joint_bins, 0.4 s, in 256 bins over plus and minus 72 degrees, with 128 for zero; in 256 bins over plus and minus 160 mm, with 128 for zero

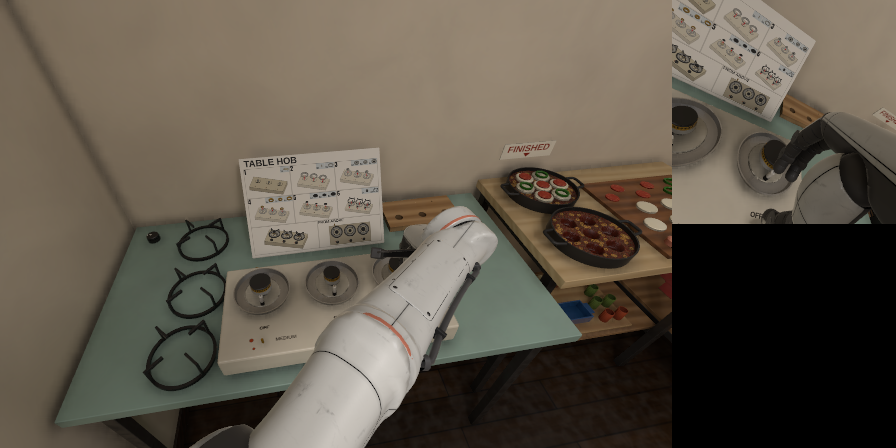R joints 47 -13 121 14 49 -57, 437 -285 168, 0 0 -100, 95 -31 0, 48, tips 21 32 176, 34 101 178, 9 101 178, -14 57 94, -30 56 84. Torso joints 373. Base. Camera 9 -21 762, 73 -15 -67, -21 -98 0

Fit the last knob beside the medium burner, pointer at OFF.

105 126 129 115 121 165 91 128 128 128 128 128 128 128 128 128 128 128 128 128 128 128 128 128 128 128
